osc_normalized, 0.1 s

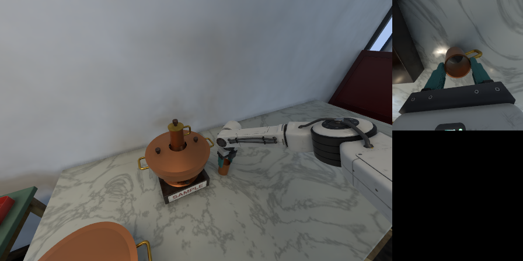R 919 -161 83, 1 -2 -100, 16 -99 2, 59. Base. Camera 524 164 663, 75 -29 -60, -35 -93 0

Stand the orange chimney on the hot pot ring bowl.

[-0.040, 0.003, 0.017, 0.000, 0.000, 0.000, -0.06, 0.000, 0.000, 0.000]
